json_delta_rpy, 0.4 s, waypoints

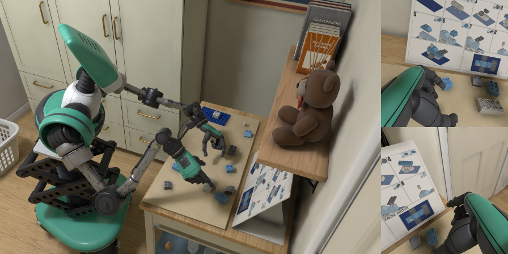R 651 -285 153, 63 24 -73, 35 -94 0, 72, tips 15 -12 123, 15 106 124, 6 44 75, -10 40 66, -21 39 60. L 678 -88 69, 4 -74 -67, -100 -4 -1, 36, tips 15 -12 124, 15 -82 125, 6 -44 74, -10 -40 66, -21 -39 60. Base. Camera 602 -1079 1057, -3 76 -65, 100 7 5

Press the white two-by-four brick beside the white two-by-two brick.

{"right": {"position": {"x": 0.1, "y": -0.1, "z": -0.4}, "thumb": {"thumb_x": -0.2, "thumb_y": 0.3, "thumb_z": 0.1}, "index": {"index_x": 0.3, "index_y": 0.1, "index_z": 0.5}, "middle": {"middle_x": -0.1, "middle_y": -0.5, "middle_z": 0.5}, "ring": {"ring_x": 0.0, "ring_y": 0.2, "ring_z": 0.3}, "little": {"little_x": 0.2, "little_y": 0.4, "little_z": 0.9}}, "left": {"position": {"x": -1.6, "y": -92.2, "z": -10.8}, "rotation": {"roll": -0.4, "pitch": 0.9, "yaw": -16.7}, "thumb": {"thumb_x": -0.1, "thumb_y": -0.1, "thumb_z": 0.0}, "index": {"index_x": 0.0, "index_y": 0.2, "index_z": 0.0}, "middle": {"middle_x": 0.0, "middle_y": -0.1, "middle_z": 0.1}, "ring": {"ring_x": 0.0, "ring_y": 0.1, "ring_z": -0.5}, "little": {"little_x": 0.3, "little_y": 0.1, "little_z": 0.1}}}
